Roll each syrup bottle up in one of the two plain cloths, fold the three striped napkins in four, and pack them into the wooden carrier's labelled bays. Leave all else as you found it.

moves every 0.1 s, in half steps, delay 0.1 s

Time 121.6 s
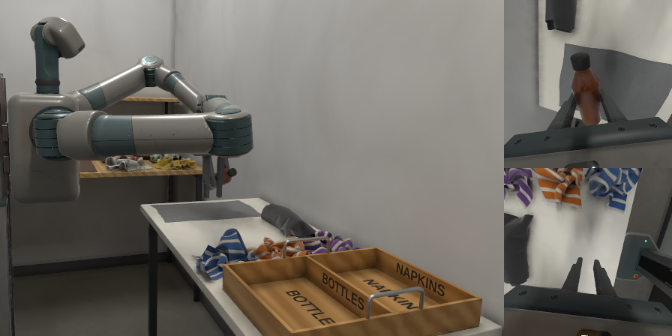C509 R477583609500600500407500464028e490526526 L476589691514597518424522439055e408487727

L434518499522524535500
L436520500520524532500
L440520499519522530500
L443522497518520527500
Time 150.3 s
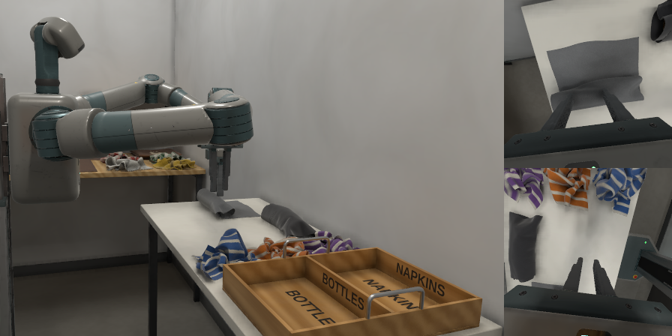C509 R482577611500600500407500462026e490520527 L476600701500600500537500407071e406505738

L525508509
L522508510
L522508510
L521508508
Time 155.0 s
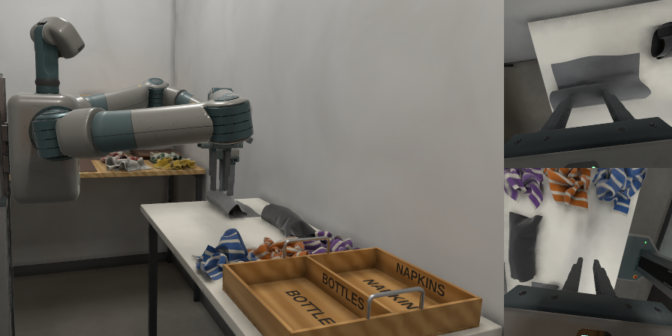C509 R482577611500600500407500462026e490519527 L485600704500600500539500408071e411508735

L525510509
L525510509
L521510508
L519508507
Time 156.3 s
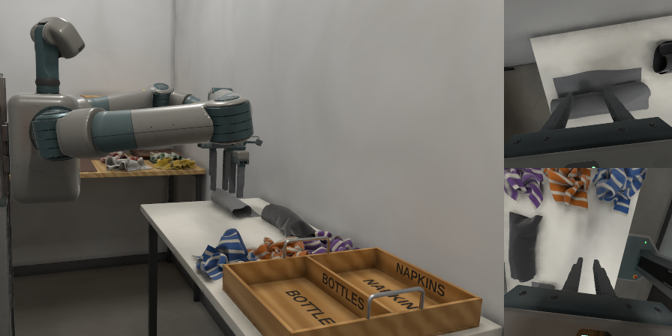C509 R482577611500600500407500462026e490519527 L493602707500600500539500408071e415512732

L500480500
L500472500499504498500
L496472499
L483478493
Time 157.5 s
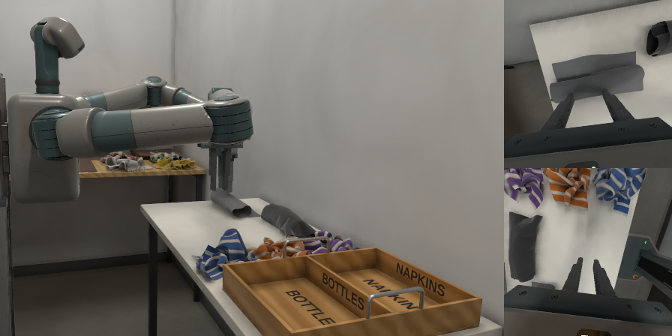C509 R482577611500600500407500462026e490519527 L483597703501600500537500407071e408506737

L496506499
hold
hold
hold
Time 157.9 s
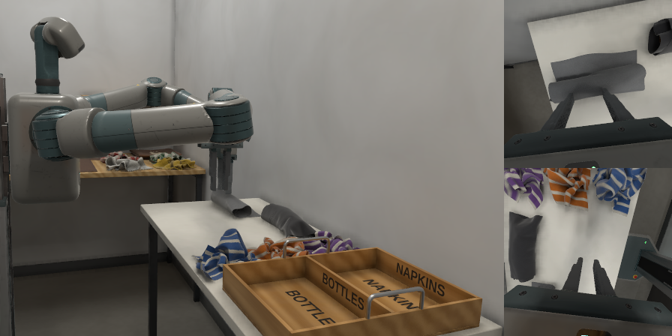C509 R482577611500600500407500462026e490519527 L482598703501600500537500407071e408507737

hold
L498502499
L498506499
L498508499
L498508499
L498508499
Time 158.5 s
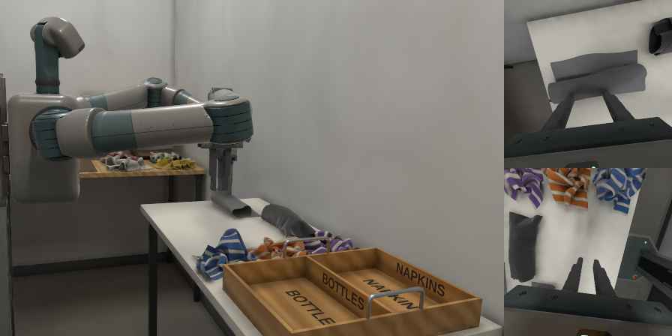C509 R482577611500600500407500462026e490519527 L482599703501600500537500407071e408507737

L500508500
L504508501
L512508503
L517508507
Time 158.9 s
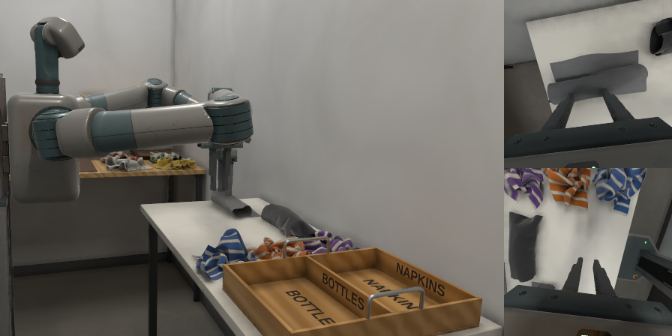C509 R481577611500600500407500462026e490519527 L483600703501600500537500407071e409508737

L521508508
L523506508
L523506508
L525506509
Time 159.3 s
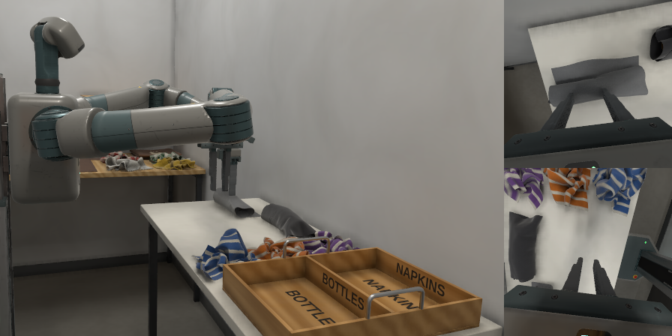C509 R482577611500600500407500462026e490519527 L487600705501600500537500407071e410509736

L527506509
L527506509
L528506510
L528508512
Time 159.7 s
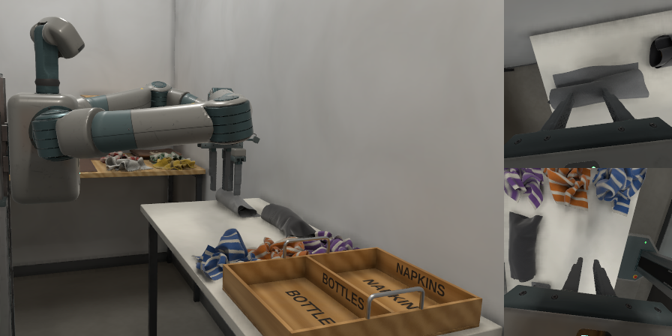C509 R482577611500600500407500462026e490519527 L492600707500600500537500407070e414511733

L528508512
L527508509
L527510509
L524510511
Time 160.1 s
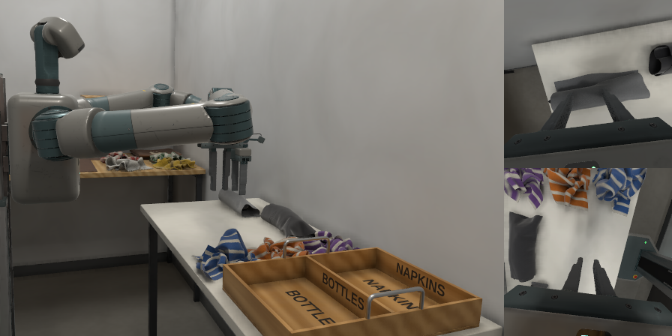C509 R482577611500600500407500462026e490519527 L496600708501600499537499407070e416513732

L524510511
L522510510
L521510508
L519506507
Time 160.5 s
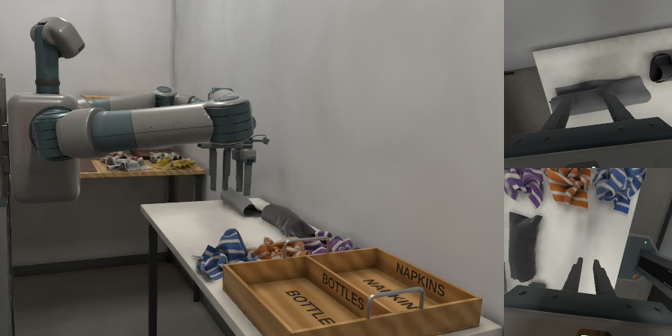C509 R482577611500600500407500462026e490519527 L501601710500600499537499407071e419516729

L515506506
hold
L504504501
hold
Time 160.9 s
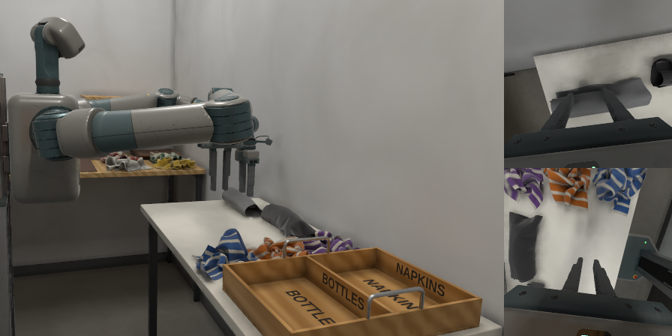C509 R482577611500600500407500462026e490519527 L503602711501600500537499407071e421517727

hold
hold
L498492499
L498482499
L498472499
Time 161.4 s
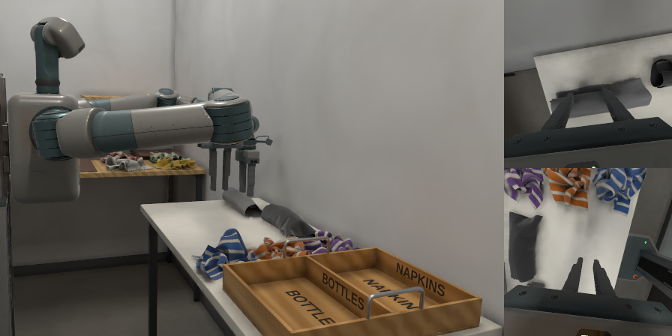C509 R482577611500600500407500462026e490519527 L503601711501600500537500407071e421517727

L496472501501500502500
L485478496
L470484490
L453490483
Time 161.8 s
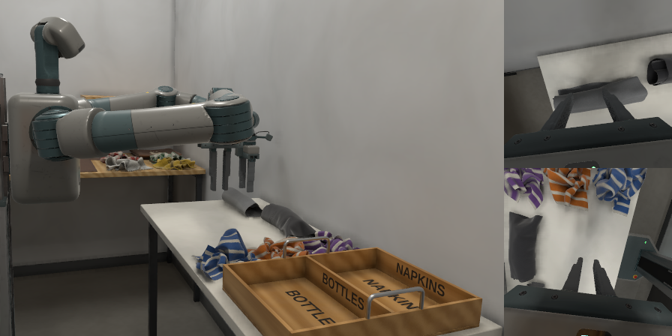C509 R482577611500600500407500462026e490519527 L502597711500600500537500407071e421515727

L445496479e465476530
L455502482
L472506488
L485512494
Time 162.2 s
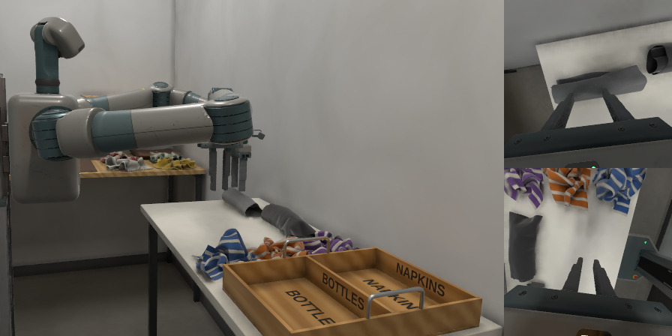C509 R481577611500600500407500462026e490519527 L494596707500600501537501407071e415511732

L492512498
L496510499
hold
hold
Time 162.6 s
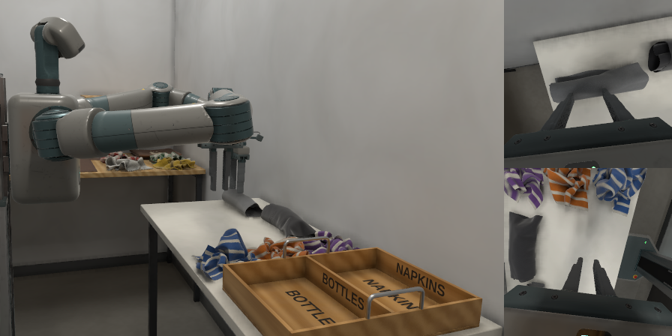C509 R482577611500600500407500462026e490519527 L493598707500600500537501407071e415512732

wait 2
L498504499
L498506499
L498508499
L498508499
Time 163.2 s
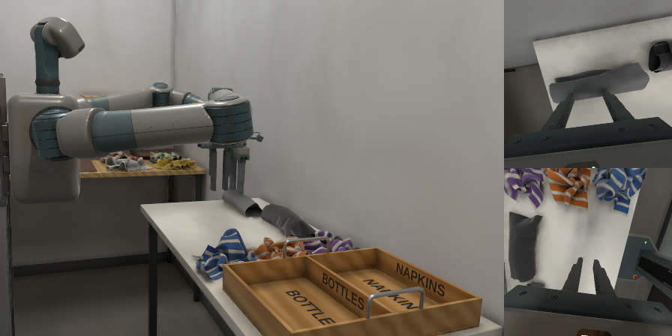C509 R482577611500600500407500462026e490519527 L494598707499600500537500407071e415512732

L498508499
L498508499
L504506501
L509508504
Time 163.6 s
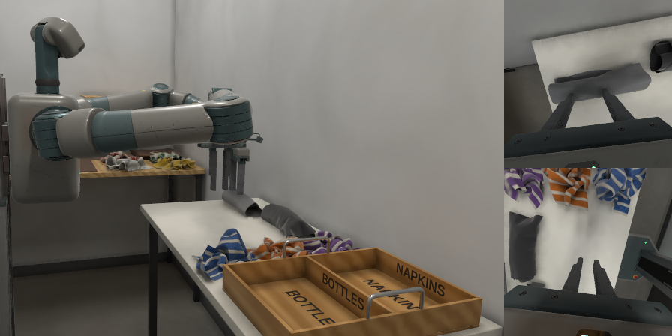C509 R482577611500600500407500462026e490519527 L494599707500600500537500407071e415513732

L517506507
L521506508
L523506508
L525506509
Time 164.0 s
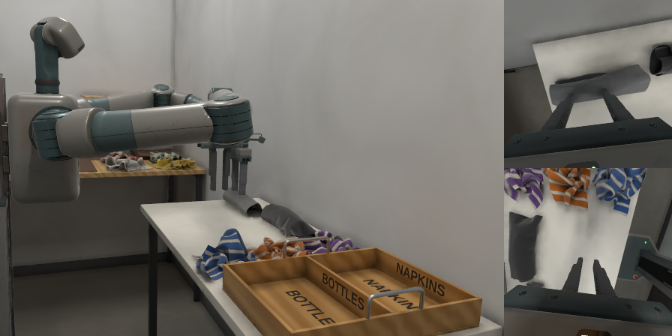C509 R482577611500600500407500462026e490519527 L496599708500600500537500407071e416514731

L525506509
L527506509
L526506511
L528506512
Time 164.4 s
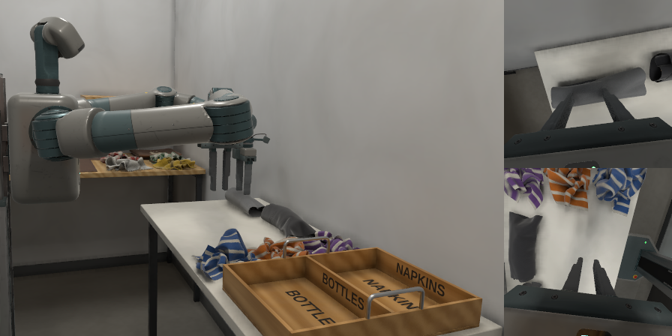C509 R482577611500600500407500462026e490519527 L501599710499600500537500407070e419516728

L528508510
L528508512
L527508509
L527508509
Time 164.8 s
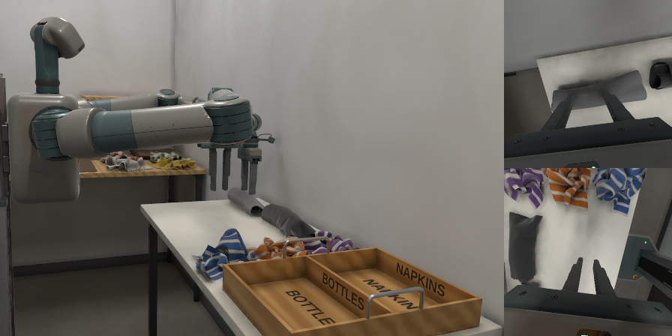C509 R482577611500600500407500462026e490519527 L506600712499600500537500407070e424519724

L525508509
L525508509
L520508509
L521508508
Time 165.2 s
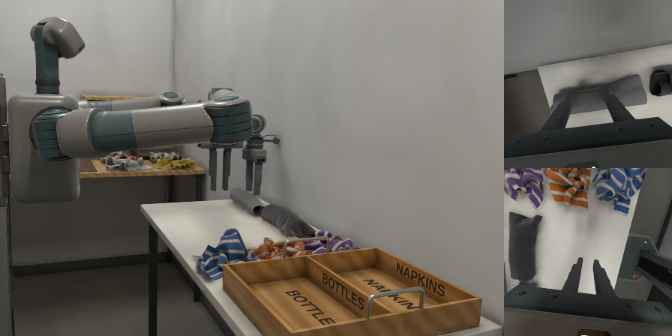C509 R482577611500600500407500462026e490519527 L510601714499600500537500407070e427521721

L519508507
L515508506
hold
L504502501
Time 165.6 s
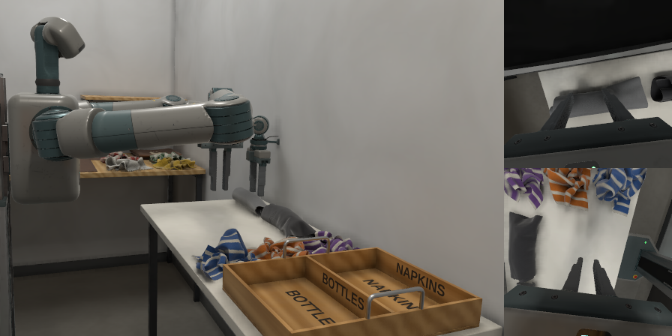C509 R482577611500600500407500462026e490519527 L514602715499600500537500407071e430524717

hold
hold
hold
hold
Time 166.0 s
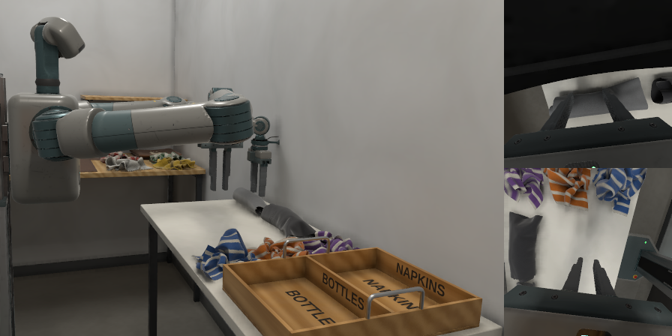C509 R482577611500600500407500462026e490519527 L514602715499600500537500407071e430524716

R496504493 L496488501500500500495
R493506488 L496476501500500500490
R491508481 L496464499500500500490
R490510477 L494458498
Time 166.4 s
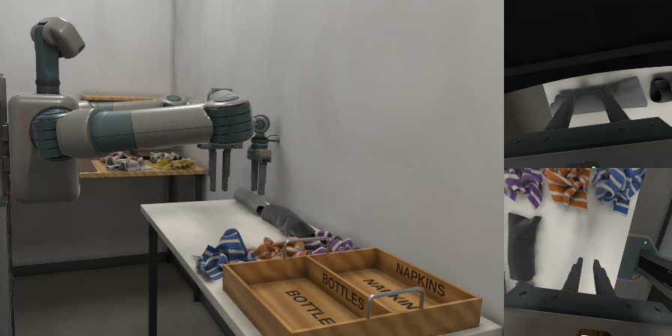C509 R481578609500600500407500462026e489520526 L514599715499600500537501407061e430522716

R488510474 L495460497500502500500
R488512474 L491464496500504500493
R486512476 L482468489500510500500
R486512474 L474472481500516500490
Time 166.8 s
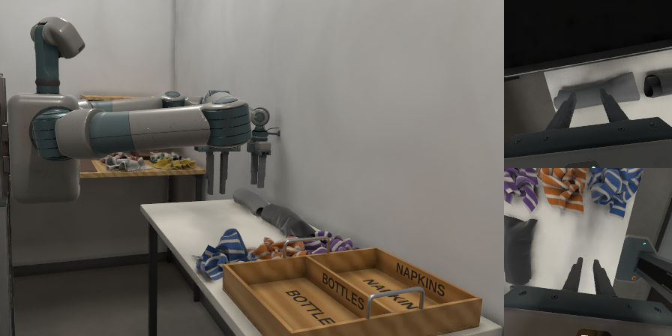C509 R479580605500600500407500462026e489521521 L513592715499600500535501406054e428519717

R486512474 L463474469498524499500e471466532
R486512474 L454474461498532499496
R484514473 L444476454498540499500
R484514473 L439480449500544500495
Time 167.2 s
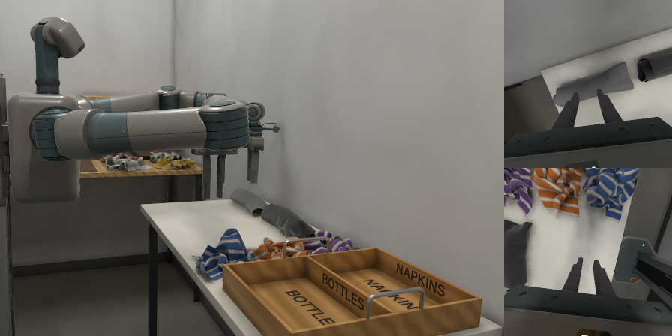C509 R478581601500600500407500462026e488522518 L508588710500600500521500402045e424514722

R484514473 L434482443500546500500
R484512473 L433484439500546500496e467476531
R484512475 L433488439498546499500e470478527
R483512477 L436494438498544501500e476480519
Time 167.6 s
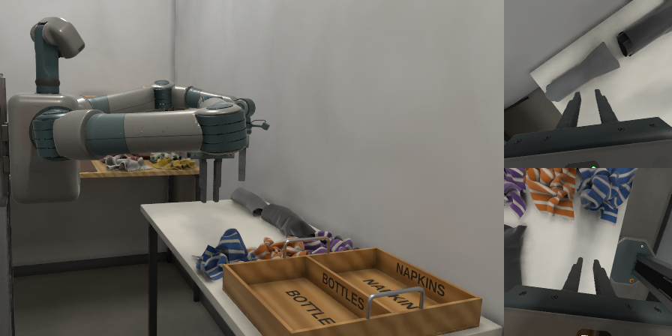C509 R475584596500600500407500462026e486523513 L497585700501600501494501400036e418509728

R485512477500498500500 L438498436498542501500
R485512479 L440502430499540502500
R485512479500496500500 L440502422500540500500
R483510479500494500500 L438504413500542500497
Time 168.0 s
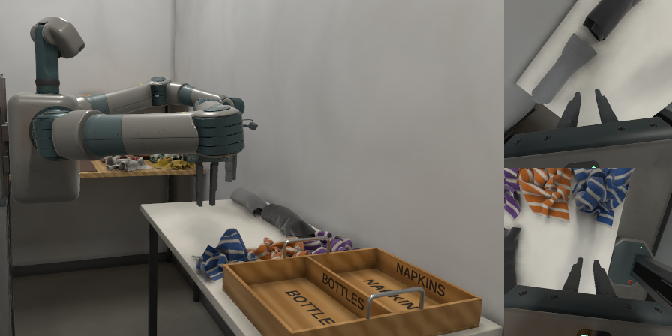C509 R473586592500600500408500461026e485525509 L486585687501600500467500406036e414506731

R483510479500492500500 L437506403500544500500
R483512479500490500500 L434508396499544502500e516490479
R483512479500488500500 L434510389499544502500e522490471
R481512478500488500500 L433510385499544502500e528492464
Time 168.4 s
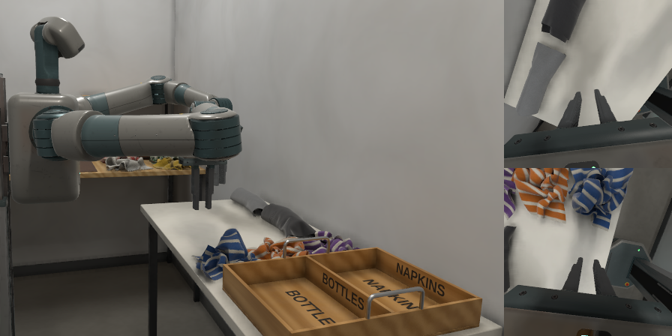C509 R470587589500600500410500457026e484526506 L477586672501600500446501416033e415505730

R482510481500488500500 L434512383498544501500e535496455
R482510481500486500500 L437510384498544501497
R484510483500486500500 L439512385498542499497
R484510483500486500500 L443512388500540500500
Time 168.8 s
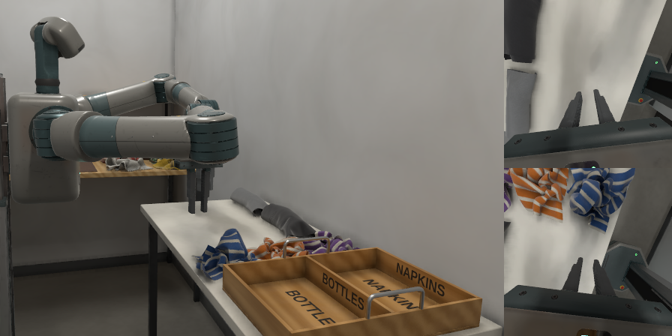C509 R467589585500600500414500449026e482527502 L465588650501600500424500435030e422503721

R485508486500486500500 L445512394500536500500
R485508486500488500500 L449510402499534502500
R487506488498488499500 L455512414499530502500e534498441
R488506491498490499500 L460510423498526499500
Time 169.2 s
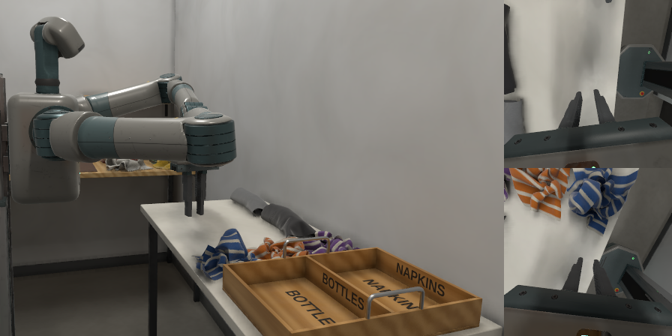C509 R466590583500600500418500443026e481528500 L458589634500600500413500450030e427503713

R491506494500492500500 L469508436498520499500
R493504496500494500500 L474508450498516499500
R495504497 L483506469
R496502499 L491504485500506500500
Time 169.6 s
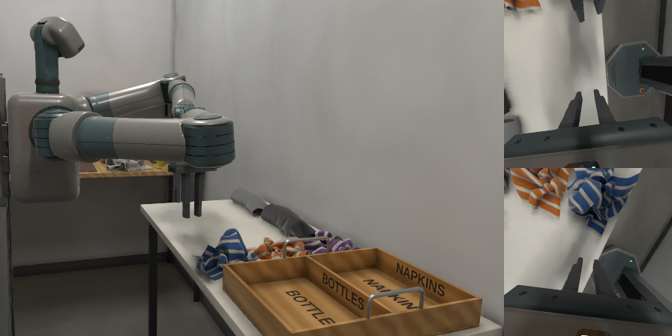C509 R464591582500600500420500439026e481529499 L453591623500600500408500461030e432503704

hold
hold
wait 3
R498500501 L497500503
hold
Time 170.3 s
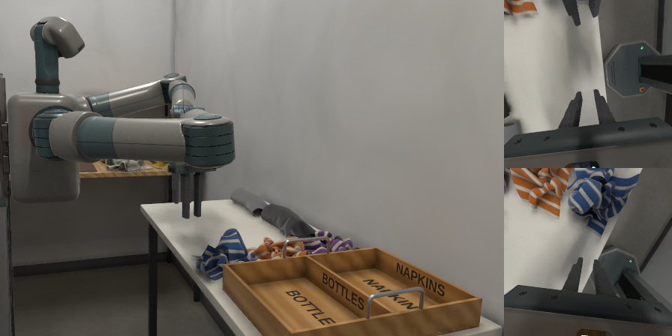C509 R464591582500600500421500439026e481529499 L452591622500600500407500462030e433503702

hold
hold
hold
B500497500
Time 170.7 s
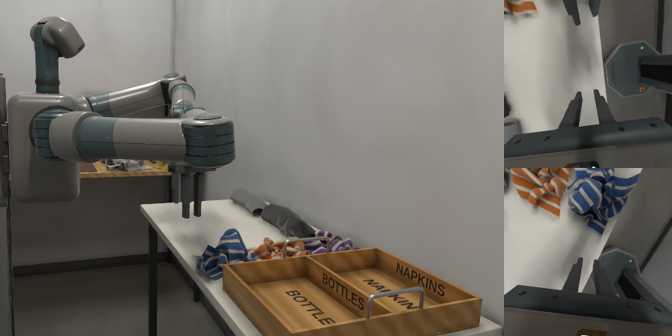C509 R464591582500600500421500439026e481529499 L452591623500600500407500462030e433503703

B499488500
B498474500
R499502496 B498461500
B497451500
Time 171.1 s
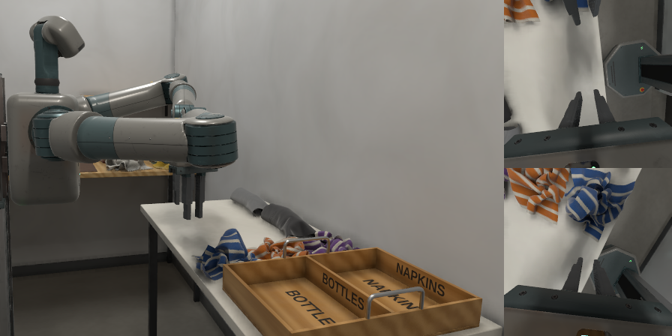C509 R467591573500600500421500439026e484529490 L455591613501600499407500462030e436503693

B497445500
B497441500
B496440499
B496442499
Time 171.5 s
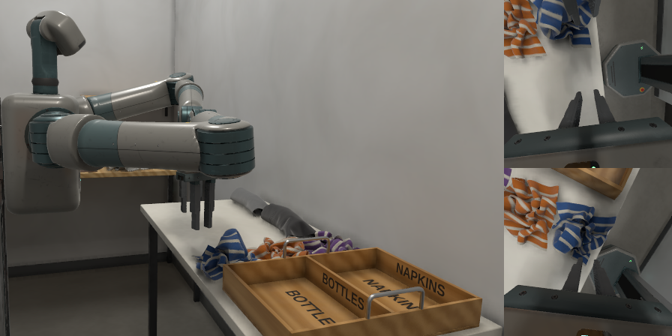C509 R475591551500600500421500439026e491529472 L463591592500600500407500462030e442503675

B497447500
B498455500
B498466500
B499479500
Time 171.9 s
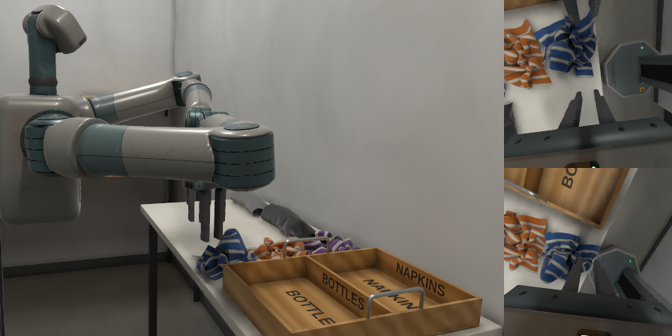C509 R482591530500600500421500439026e498529449 L471591570500600500407500462030e450503653

hold
hold
hold
hold
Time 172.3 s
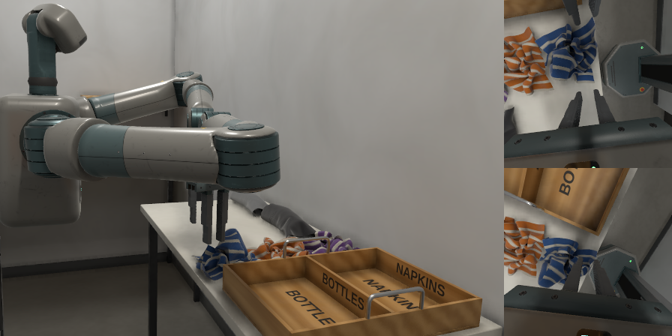C509 R483591528500600500421500439026e500529445 L471591568500600500407500462030e452503648

hold
hold
hold
hold
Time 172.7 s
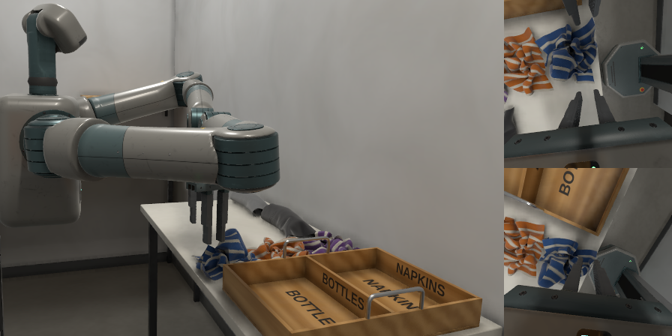C509 R483591527500600500421500439026e500529444 L472591568500600500407500462030e452503648

R495516497500496500505 L499518496500502500500
R489534493500490500509 L501534488500504500500
R484552490500486500500 L503554482
R482562489500484500503 L502562478500506500500
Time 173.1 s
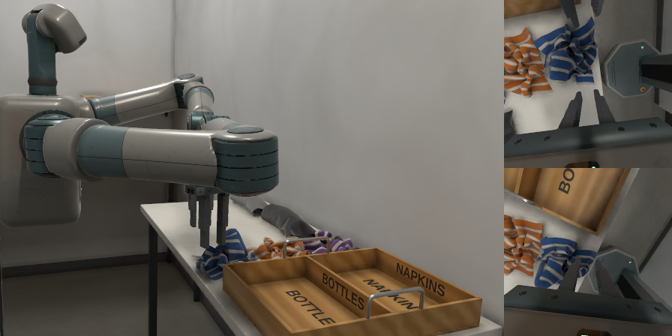C509 R482595526500600500423500436035e500532444 L472595566500600500407500464030e454506646

R484564490500486500500 L501564480
R487560493500488500500 L500562484500504500500
R493552496500492500500 L501554488
R496544499 L500546492
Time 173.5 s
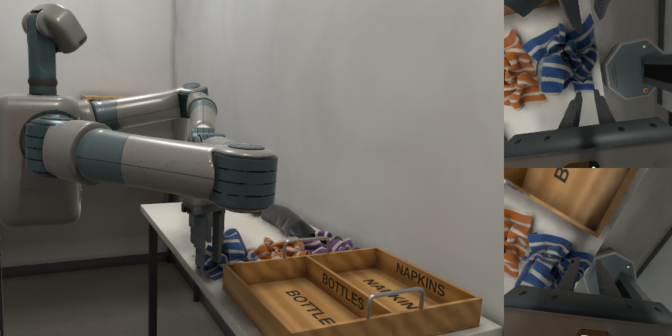C509 R480606525500600500428500430038e499538442 L473606563500600500406500466030e457513642

R498538499 L501538496
R498534501 L501534498e505520495
R496528501 L499528498e504510493
R498520501e500506500 L498522499e502510499
